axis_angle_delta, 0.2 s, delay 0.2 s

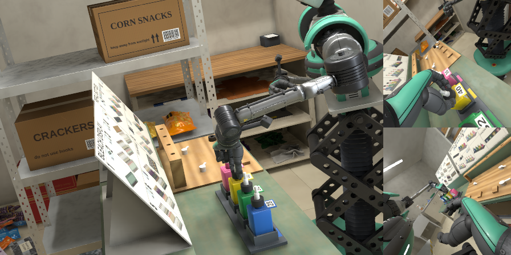R 197 -6 183, -59 80 -1, 81 59 -1, 51, tips 15 14 124, 24 80 126, 6 80 125, -10 40 66, -21 39 60. L 367 524 126, 1 0 -100, -22 98 0, 23, tips 19 -28 124, 23 -67 125, 5 -66 124, -10 -43 56, -22 -42 51. Base. Camera 200 1676 707, 22 -91 -34, -97 -17 -17

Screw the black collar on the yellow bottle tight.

right position: 0.0 0.0 0.0; gripper: 5.1; thumb: 0.0 0.0 0.0; index: 0.0 0.0 0.0; middle: -0.1 -0.1 0.0; ring: 0.0 0.0 0.0; little: 0.0 0.0 0.0
left position: -0.1 0.0 -0.2; rotation: 0.12 0.19 -0.97 0.8; gripper: 2.8; thumb: 0.0 0.3 0.0; index: -0.1 -0.3 0.0; middle: 0.0 -0.2 0.0; ring: 0.0 0.1 0.0; little: 0.1 0.0 0.0
base: 0.0 0.0 0.0
